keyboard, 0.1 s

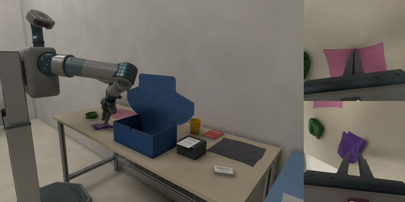R -335 462 1366, -32 86 39, 61 50 -61, 28. L -360 509 1837, 0 100 -1, 70 0 72, 2. Base. Camera 528, 0 23 97, 100 0 0

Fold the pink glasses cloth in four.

R> a1 r6 w4 k1 q2 l2 L> x2
